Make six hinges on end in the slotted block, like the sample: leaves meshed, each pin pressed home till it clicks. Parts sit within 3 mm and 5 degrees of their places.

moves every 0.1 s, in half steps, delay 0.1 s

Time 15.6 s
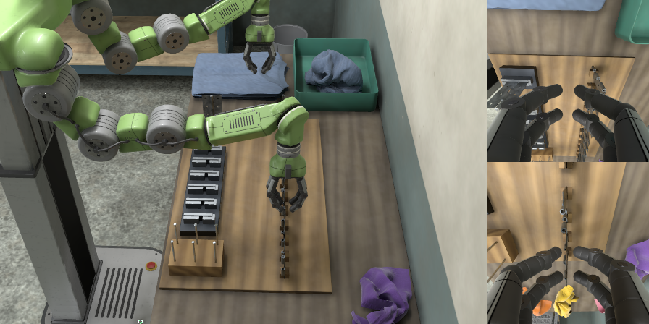C543 R526796531499597474600500496014t518485647i518515646m482515646r482485646e450746549 L511787677499597475600500496014t518515646i518485646m482486646r482514646e442748668

hold
hold
R496528499
R496558499
R496582499
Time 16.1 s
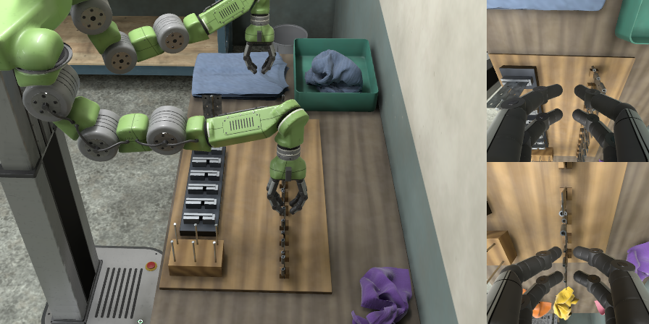C543 R526800531499597474600501496014t518485647i518515646m482515646r482485646e450747549 L511787677499597475600500496014t518515646i518485646m482486646r482514646e442748668

R496586499
R496574499
R498554499
R496528499e500518500
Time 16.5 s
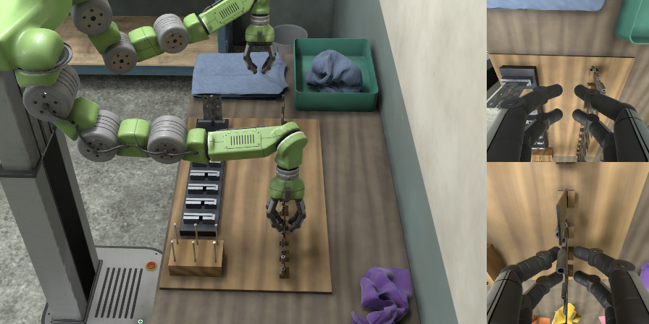C543 R526817531498597474600501496014t518485647i518515646m482515646r482485646e449754549 L511787677499597475600500496014t518515646i518485646m482486646r482514646e442748668

Re500512500
hold
R498496499
Rt500503500i500498500m500498500r500502500
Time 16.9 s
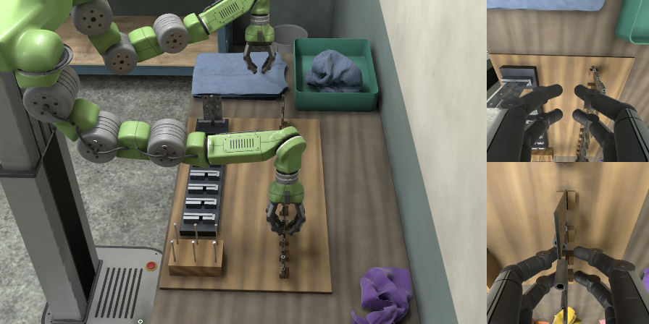C543 R526819531499597474600500496014t518485647i518515646m482515646r482485646e449757549 L511787677499597475600500496014t518515646i518485646m482486646r482514646e442748668

Rt500505500i500496500m500496500r500504500
Rt500505500
Rt500505500i500496500m500496500r500504500
Rt500505500i500496500m500496500r500504500
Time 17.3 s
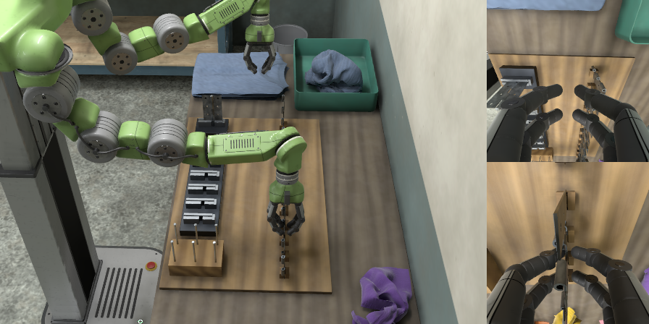C543 R526819531499597474600500496004t518491647i518511646m482511646r482489646e449757549 L511787677499597475600500496014t518515646i518485646m482486646r482514646e442748668

Rt500505500i500496500m500496500r500504500
Rt500501499i500496500m500496500r500504500
Rt500500499i500495500m500496500r500504500
R498494499t500505498i500495498m500496498r500504498
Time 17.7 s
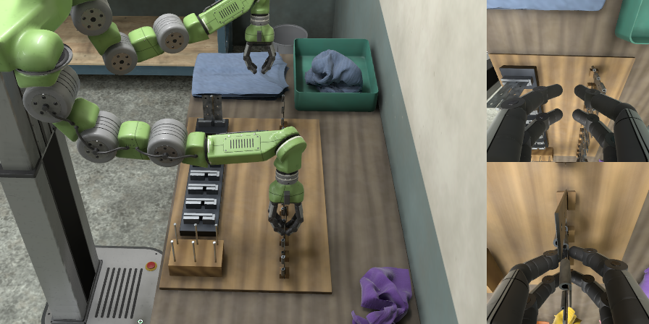C543 R526819531499597474600500496000t518492647i518508647m482507647r482493647e449757549 L511787677499597475600500496014t518515646i518485646m482486646r482514646e442748668

R498472499t500513495i500487493m500487493r500513493
R498446499t500519491i500479488m500479488r500521488
R496424499i500477487m500478488r500522488
R494412500500498500500i500476486
